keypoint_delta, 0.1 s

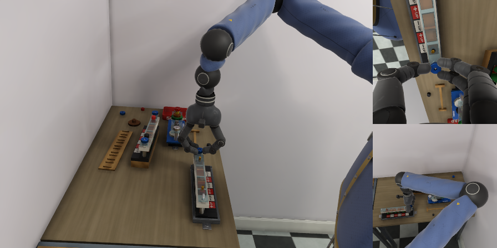R 86 529 861, 1 100 -1, -98 1 19, 12, tips 0 -20 158, 15 14 160, -15 16 160. Base. Camera 611, 3 45 89, 100 -8 0

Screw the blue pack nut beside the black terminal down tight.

R500499499504501504495501502t500499500i500501500m500501500 B500500500
